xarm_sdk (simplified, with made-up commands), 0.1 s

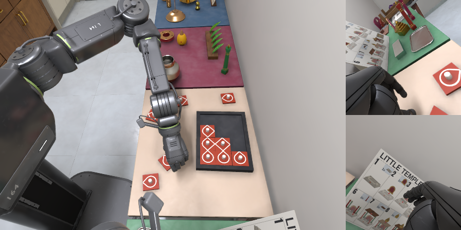R 555 -121 277, 0 0 -100, 100 0 0, 81, tips 13 -10 103, 18 89 104, 3 90 105, -11 90 102, -24 88 86. L 425 147 64, 1 0 -100, -45 89 0, 13, tips 13 -22 104, 12 -58 105, 5 -36 62, -8 -34 55, -18 -33 50. Base. Camera 531 -122 703, -19 57 -80, 97 22 -7
right.set_servo_cartesian([555.4, -120.8, 277.2, -179.9, 0.1, 90.0])
right.set_gripper_position(850)
right.move_thumb(12.5, -10.3, 103.3)
right.move_index(17.8, 89.0, 104.3)
right.move_middle(3.3, 89.6, 105.3)
right.move_ring(-10.5, 89.9, 102.2)
right.move_little(-23.7, 87.8, 85.8)
left.set_servo_cartesian([425.4, 146.6, 64.2, -179.9, 0.6, -152.9])
left.set_gripper_position(133)
left.move_thumb(12.5, -21.6, 104.4)
left.move_index(12.4, -57.6, 105.2)
left.move_middle(5.1, -36.1, 62.3)
left.move_ring(-8.0, -33.9, 55.5)
left.move_little(-17.7, -33.0, 50.1)
base.move(0.0, 0.0, 0.0)

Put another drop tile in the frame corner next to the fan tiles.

right.set_servo_cartesian([555.5, -120.9, 277.0, -179.9, 0.0, 90.0])
left.set_servo_cartesian([376.7, 107.6, 59.6, -180.1, -0.2, -162.2])
left.move_thumb(12.8, -21.6, 104.5)
left.move_index(12.2, -57.3, 105.2)
left.move_middle(4.8, -36.4, 61.8)
left.move_ring(-8.0, -34.0, 54.9)
left.move_little(-17.9, -33.4, 49.6)
base.move(0.0, 0.1, 0.0)
